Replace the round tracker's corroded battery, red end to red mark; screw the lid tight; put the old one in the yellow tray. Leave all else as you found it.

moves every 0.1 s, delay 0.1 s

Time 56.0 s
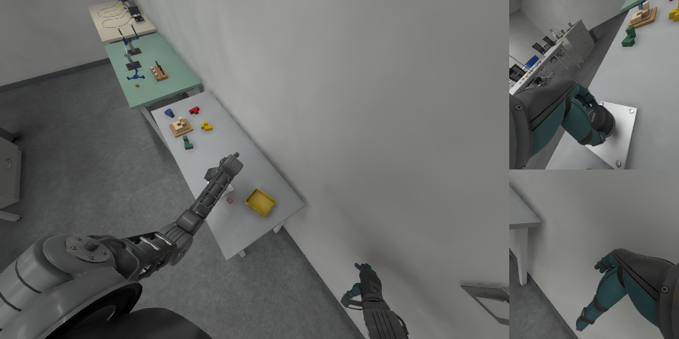C559 R590689244500600500561500580096t515488623i521606624m504606625r487607622e573627134 L449702355500600500595500468051t514487624i524421626m506422625r489457556e426649268 E537559

L500501501500557500500t503481498i499512498e433492485
L501501500500557499500
L501501500500558499500e432476498
L501501500501558499500
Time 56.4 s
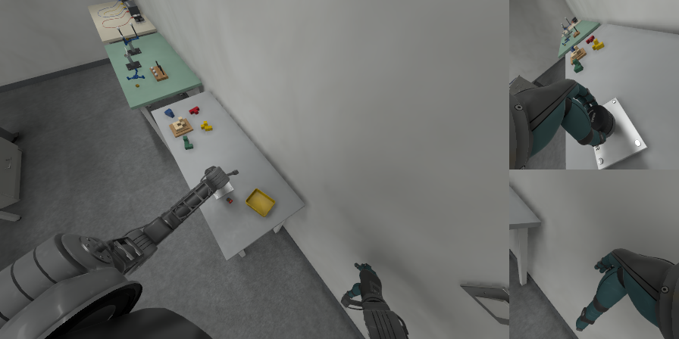C559 R590689244500600500561500580096t515488623i521606624m504606625r487607622e573627134 L449702355500600499539499408051t515488624i524422626m506422625r489457556e398643264 E537559

L501501500501557499500
L502502500500556499500e446450531
L502502500500551499500
L502502499500546499500
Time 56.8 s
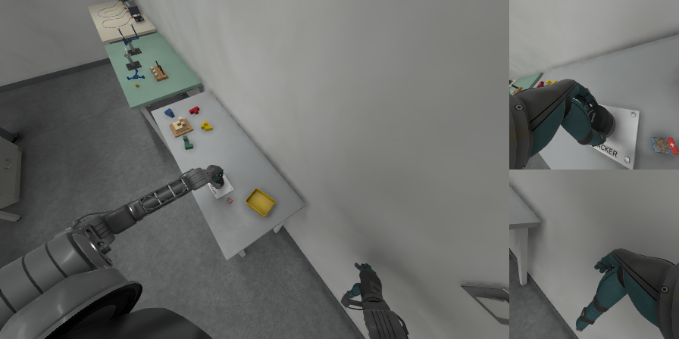C559 R590689244500600500561500580096t515488623i521606624m504606625r487607622e573627133 L449702356499600500461500408051t515488624i524422625m506423625r489457556e376624276 E537559

L502502499500540499500
L501502500499531499500
L501502500499524499500t504479497m500508499
L500502499500521499500
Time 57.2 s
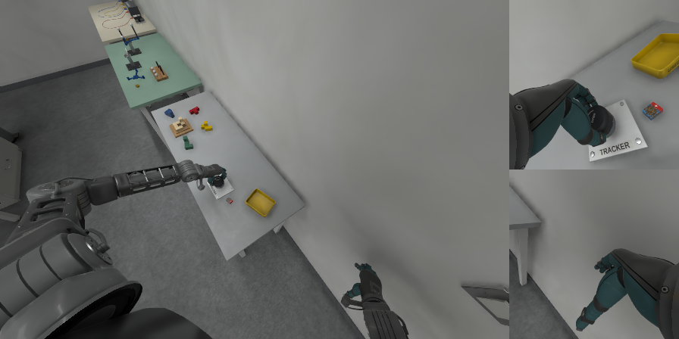C559 R590689244500600500561500580096t515488623i521606624m504606625r487607622e573627134 L450702356499600500422499437051t515488624i524422625m506423625r489457556e373605293 E537559

L500502500500521499500
L500502500500522500500
L501502499500525500500
L501502499499528499500
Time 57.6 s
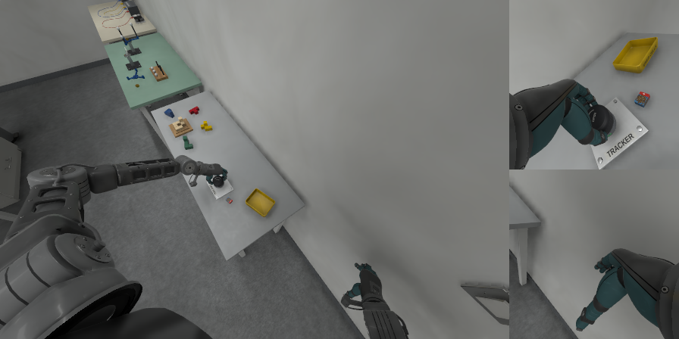C559 R590689244500600500561500580096t515488623i521606624m504606625r487607622e573627134 L449702356499600501406499465051t517488624i524422625m506423625r489457556e375603297 E537559

L501501499499530499500e513517502
L502501499499534499500t499480497
L502502500500544499500
L502502499500552499500
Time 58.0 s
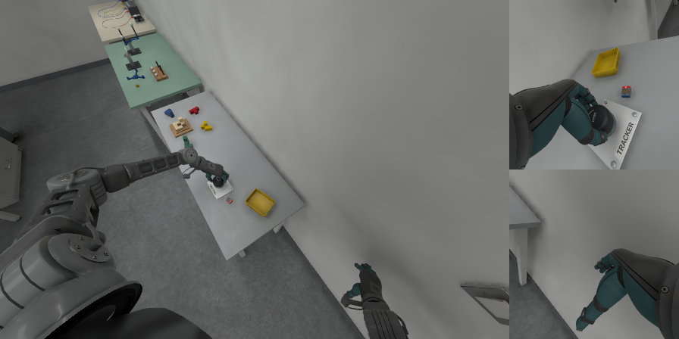C559 R590690244500600500561500580096t515488623i521606624m504606625r487607622e573628134 L450702356500600501401500517051t517488624i524421625m506423625r489457556e382611299 E537559

L501501499499556500500
L501501500499558500500
L501501500499558500500
L501501500500556501500t498481497
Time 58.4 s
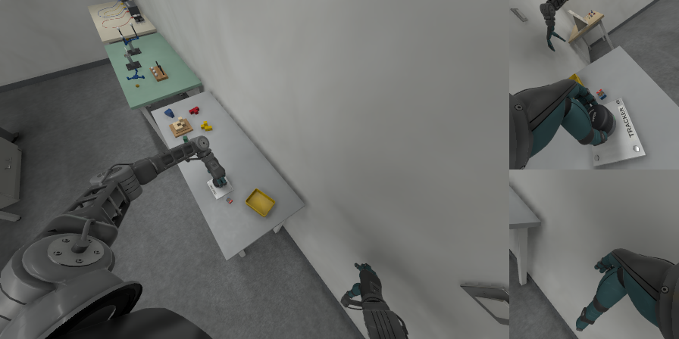C559 R590689244500600500561500580096t515488623i521606624m504606625r487607622e573628134 L450702355501600500446500584051t517487624i524421625m506423625r489457556e402617308 E537559

L501501500500550501500e538497517
L501501500500541501500
L501500501499529501500
L501500501499518501500
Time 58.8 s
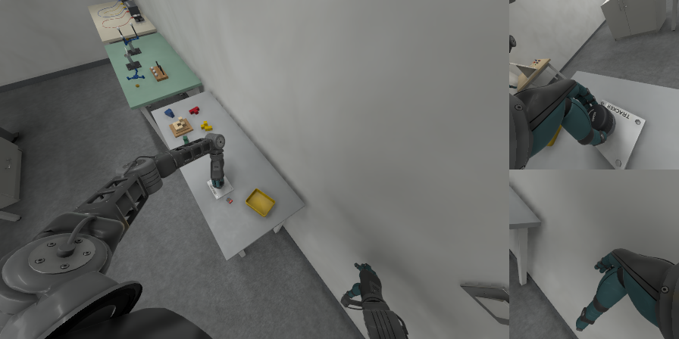C559 R590689244500600500561500580096t515488623i521606624m504606625r487607622e573628134 L450702355501600500503500600051t516487624i524421625m506422625r489457556e413616313 E537559

hold
hold
L500500501500499500500t499483498i499511499
L499500501500497500500t500493500i499505500m500504500
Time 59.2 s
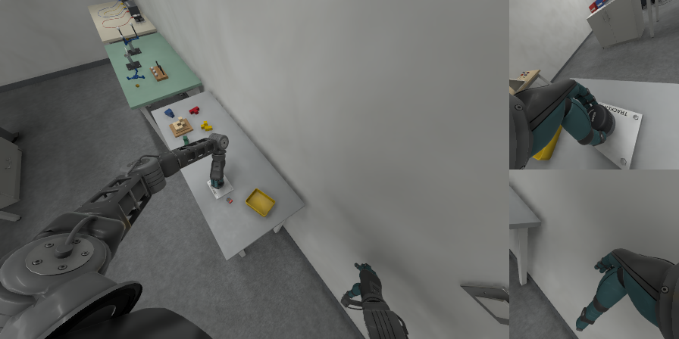C559 R590689244500600500561500580096t515488623i521606624m504606625r487607622e573628134 L450702355501600500509500600051t515487624i524421626m506422625r489457556e414616313 E537559

L499500501500496501500t500501500i500499500m500499500
L499500501500494501500t501503500i500497500m500498500
L500500501500488501500t501504500i500496500m500496500
L500500500500479500500t501505500i500495500m500494500r500501503
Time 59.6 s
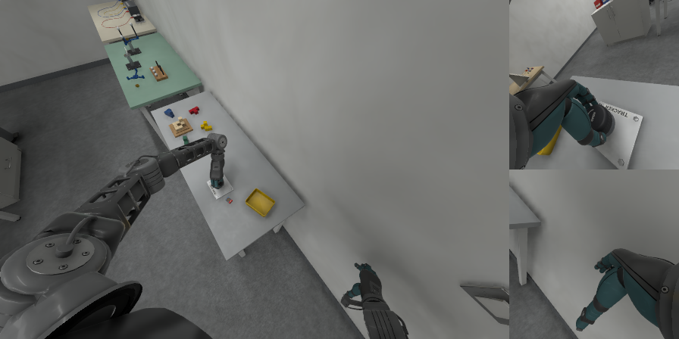C559 R590689244500600500561500580096t515488623i521606624m504606625r487607622e573628134 L449702355500600500499500600057t515490624i524417626m506418626r489457556e413616313 E537559

L500500500500465500500t500502500i500497500r501502506
L499500500500452500500m500498500r501503507
L499500499500445500500r500501506
L499500499500443500500r500500504e450493479
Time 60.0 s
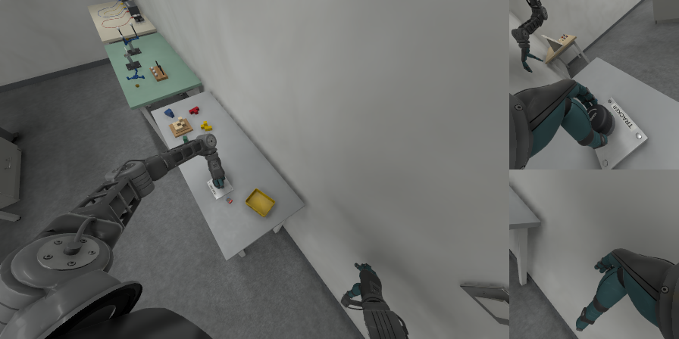C559 R590689244500600500561500580096t515488623i521606624m504606625r487607622e573627134 L449703355500600500440500580063t515492624i524415626m506414626r490460563e400617307 E537559

L500500500500443500500
L500500500500444500500r500500502
L500500499500446500500
L500500499501449500500e467471490
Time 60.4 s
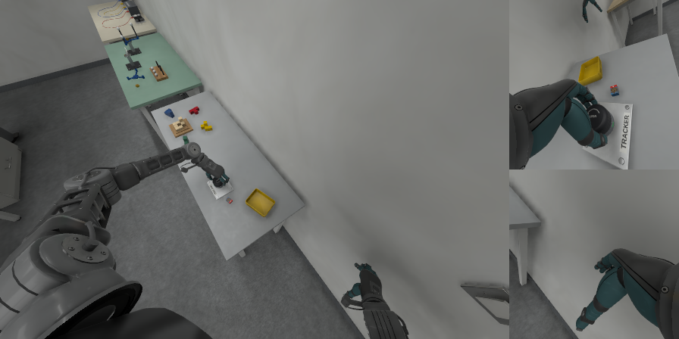C559 R590689244500600500561500580096t515488623i521606624m504606625r487607622e573627134 L449703355499600499401499510063t515492624i524415626m506415626r490460566e381610298 E537559

L500499500501459499500
L500499500501472499500
L501500499500480499500
L501500499500482500500
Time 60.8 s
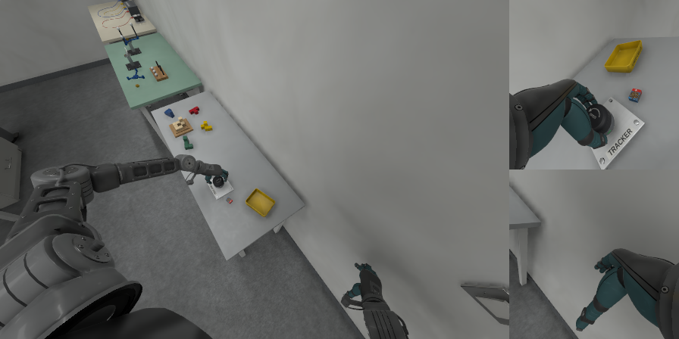C559 R590689244500600500561500580096t515488623i521606624m504606625r487607622e573627134 L449702355500600500407500464063t515492624i524415626m506415626r490460566e375601298 E537559

L500500499500482500500
L500500499500482500500
L501500499500481500500e495508490
L502500499500479500500
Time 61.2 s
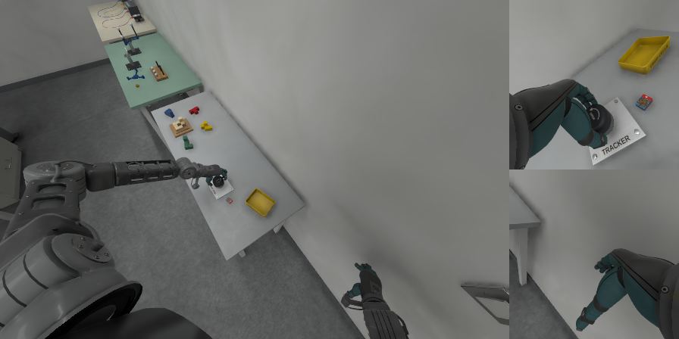C559 R590689244500600500561500580096t515488623i521606624m504606625r487607622e573627134 L449702355500600500419500441063t515492624i524415626m506415626r490460566e373600297 E537559

L500501499500477500500
L500500502501476500500
L499500502501476500500e501533470
L500500501500468500500
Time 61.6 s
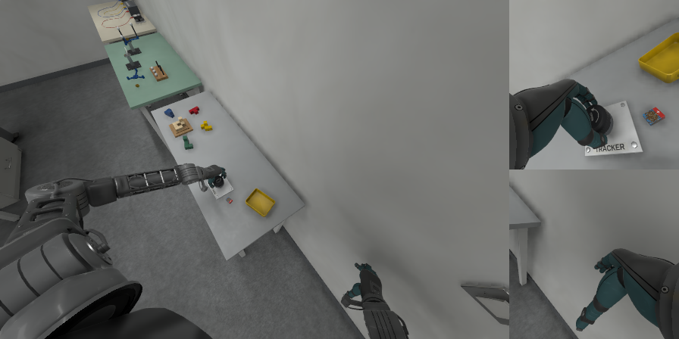C559 R590689244500600500561500580096t515488623i521606624m504606625r487607622e573627134 L449702355500600500444500417063t515492624i524415626m506415626r490460566e372611286 E537559

L500500500500455500500
L501500500500446501500e537561458
L501500500501443501500
L502499501501443501500e558546482
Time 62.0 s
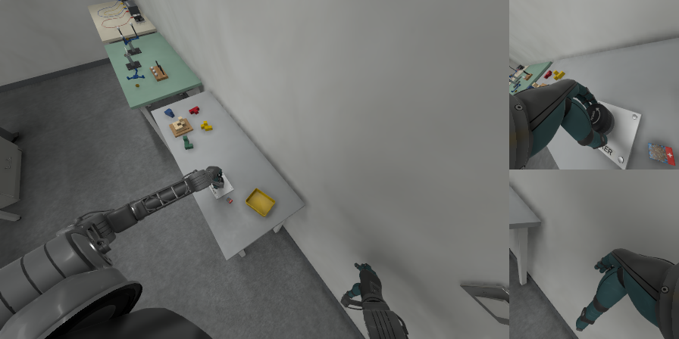C559 R590689244500600500561500580096t515488623i521606624m504606625r487607622e573627134 L449702355501600500514499401063t515492624i524415626m506415626r490460566e386635270 E537559

L502499500500443501500
L503499501500443501500
L503499501500443501500e567518510
L503499501500444501500
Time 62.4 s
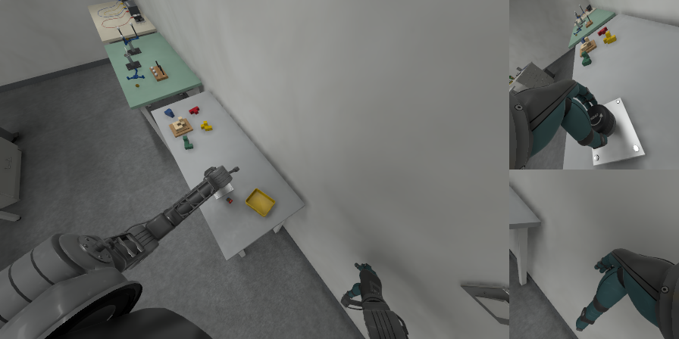C559 R590689244500600500561500580096t515488623i521606624m504606625r487607622e573627134 L448702355501600500584499445063t515492624i524415626m506415626r490460566e412647269 E537559

L503499501500445501500e558501522
L504500500499454501500
L503499501499467500500t500498501m500501500e529494519
L501499501500481500500t500494501i500503500m500505500
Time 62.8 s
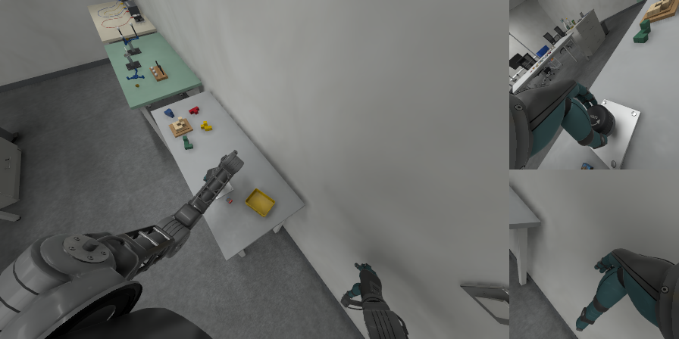C559 R590689244500600500561500580096t515488623i521606624m504606625r487607622e573628134 L449702355501600500600499509062t515491624i524415626m506415626r490460566e432646277 E537559

L500499501500492501500t500495500
L501500500500498500500i500504500m500505500
Lt500503500i500504500m500505500
L500500500500500500500i500504500m500501500
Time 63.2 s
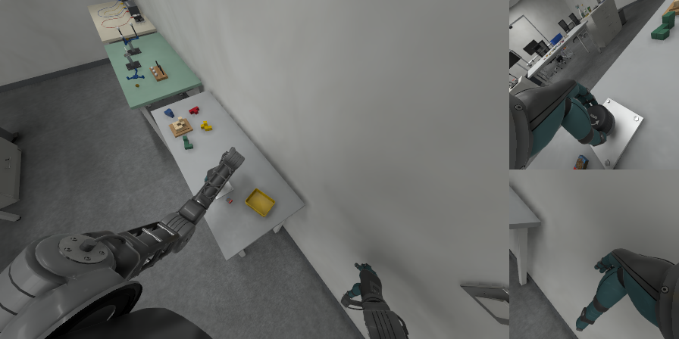C559 R590689244500600500561500580096t515488623i521606624m504606625r487607622e573627134 L449702355500600500599500517055t515489625i524418626m506419626r490460566e433646278 E537559

Li499501500
Lt501485498i499506499m500507498r500500498
Lt502471495i499513498m500514496r500500497
Lt503463491i498518497m500518495r500500497
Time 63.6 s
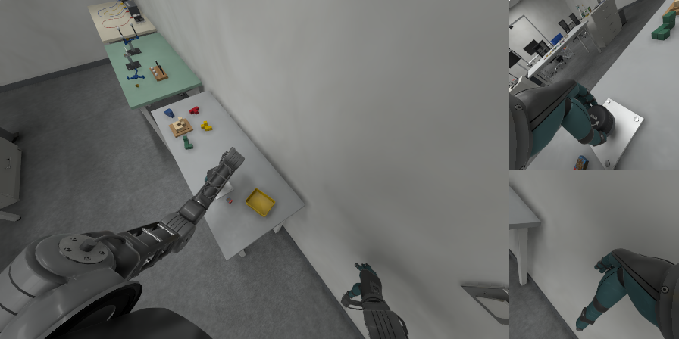C559 R590689244500600500561500580096t515488623i521606624m504606625r487607622e573627134 L449702355500600500599500517051t515486624i524420626m506421625r490460564e434646278 E537559

L500500500500503500500t502466491r500500497
L500500500500511500500t502464490i498520496m500520494r500500497
L500500500500522500500r500500497
L500500501500537500500r500500497
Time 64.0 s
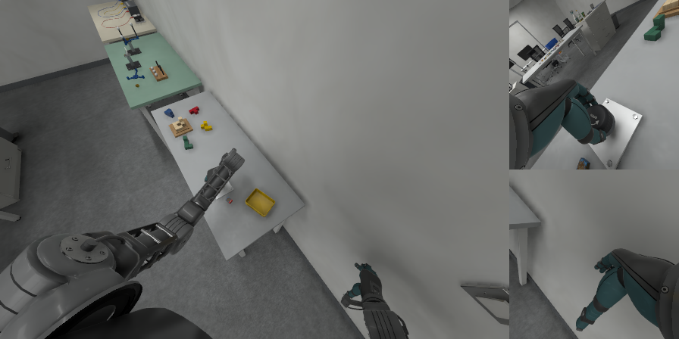C559 R590689244500600500561500580096t515488623i521606624m504606625r487607622e573627134 L449702355500600500600500501050t515485624i524421625m506421625r490460561e429647276 E537559

L500500501500549499500
L500500500500556499500r500499497e438494484
L500501500500558500500
L500501500500558500500e433477495
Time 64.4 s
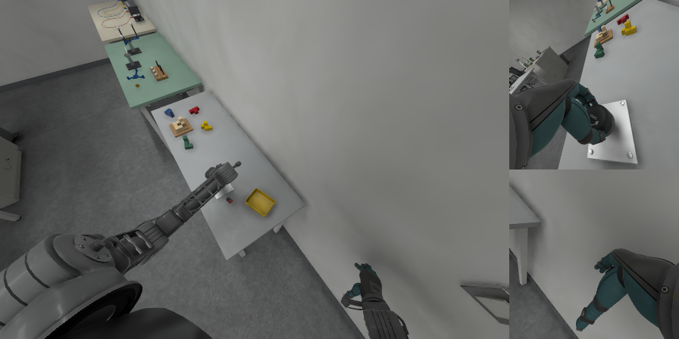C559 R590689244500600500561500580096t515488623i521606624m504606625r487607622e573627134 L449702355500600500571500430050t514486624i524421625m506421625r490459557e406645270 E537559

L500501500500558499500t504464490r500499499
L500501500500558499500e439460511
L501501499500558499500
L501502499499558499500
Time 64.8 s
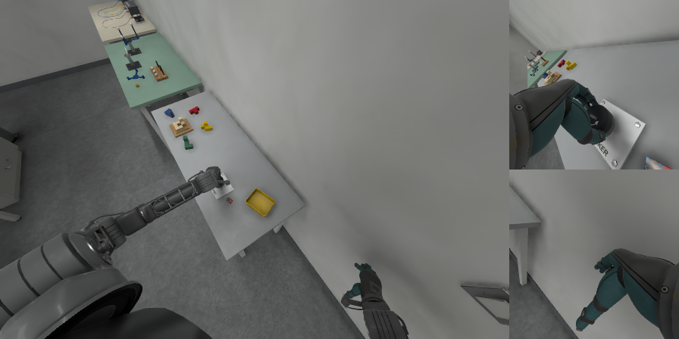C559 R590689244500600500561500580096t515488623i521606624m504606625r487607622e573627134 L449702355499600500493500400050t514485624i525421625m506421625r490458556e380629274 E537559

L501502499499553499500e469440543
L500501499499539499500
L501501498499526499500
L501501498499522499500t506464490r500499499
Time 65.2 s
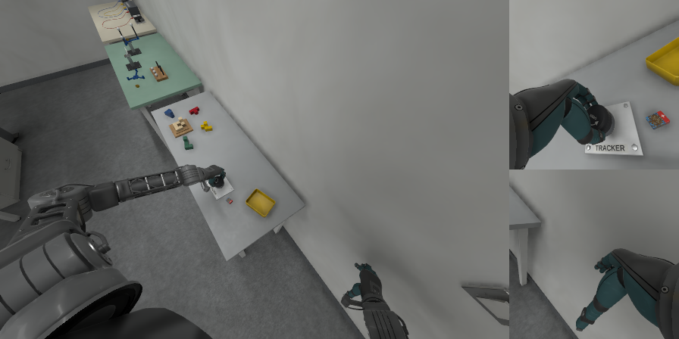C559 R590689244500600500561500580096t515488623i521606624m504606625r487607622e573627133 L449702355500600500437500422050t513485624i524421625m506421625r490458556e372608289 E537559

L501501498499522499500
L501502498499521500500
L500501498500519500500e508481520
L500501498500517500500
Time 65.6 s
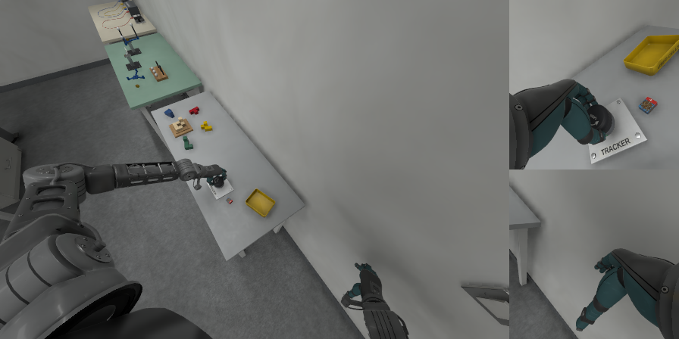C559 R590689244500600500561500580096t515488623i521606624m504606625r487607622e573627133 L449702355500600500416500445050t515485624i524421625m506421625r490457555e374598299 E537559

L500502498499516500500
L501501498499517500500
L501501498499517500500e503514495
L501501498499517500500
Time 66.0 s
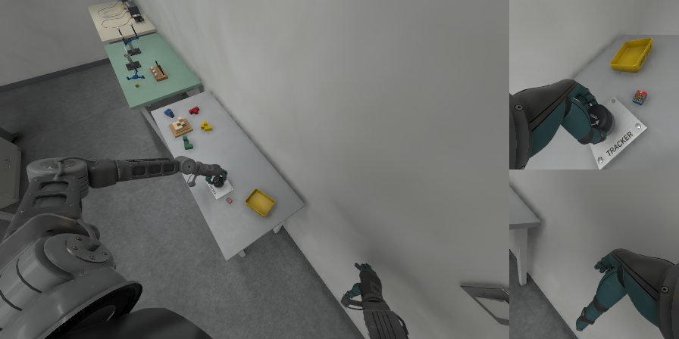C559 R590689244500600500561500580096t515488623i521606624m504606625r487607622e573628134 L449702356500600501406500466050t516485624i524421625m506421625r490457555e375600300 E537559

L501501498499520500500e505522492
L501501498499531500500
L500501498499544500500
L500501498500552500500
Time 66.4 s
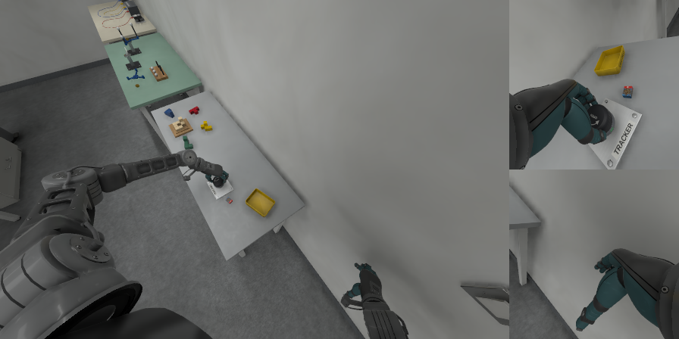C559 R590689244500600500561500580096t515488623i521606624m504606625r487607622e573628134 L449702356500600500401500510050t516485624i524421625m506421625r490457555e381609299 E537559

L500501498500556500500
L500501499499557500500
L500501499499556500500
L499501499500549500500
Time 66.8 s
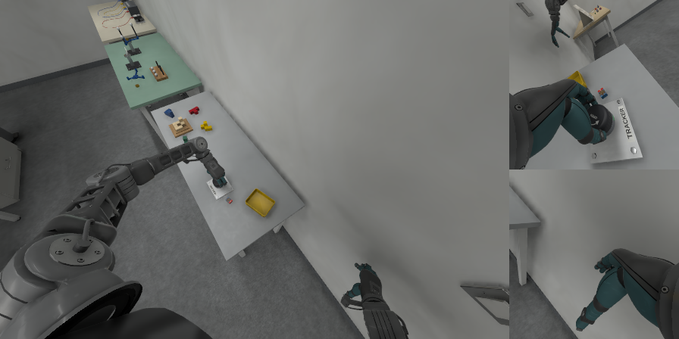C559 R590689244500600500561500580096t515488623i521606624m504606625r487607622e573628134 L449703355501600500440500580050t517486624i524421625m506421625r490457555e400616307 E537559

L499500499500540501500e531498515
L498500499500531501500t501464490i497520496m500519495
L498500500500525501500
L497500500500521501500
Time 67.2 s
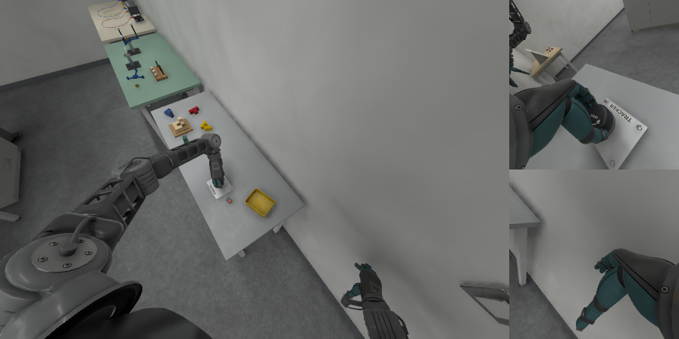C559 R590689244500600500561500580096t515488623i521606624m504606625r487607622e573628134 L450703355500600500484500599050t520486625i523421625m505422625r490457555e410616312 E537559

L498500500500520500500t497464490m501518495
L497500501500517500500
L496500501500512501500t490464489
L496500501500507501500t487464489i501520496m502516495
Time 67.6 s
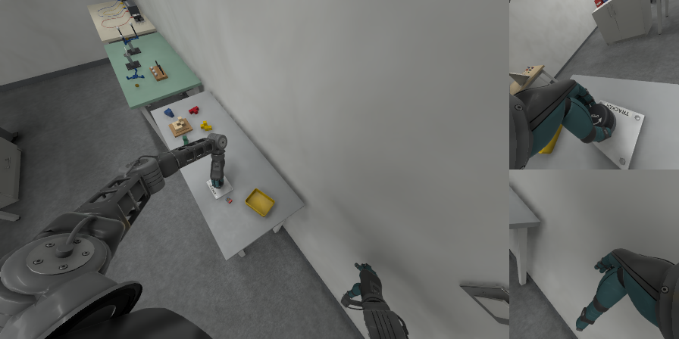C559 R591689244500600500561500580096t515488623i521606624m504606625r487607622e573627134 L450703355501600500507500600048t527485624i520420625m504424625r490457555e414616313 E537559

L498500501500498500500t485464489
Lt483464489i502521496
Lt482464489
hold
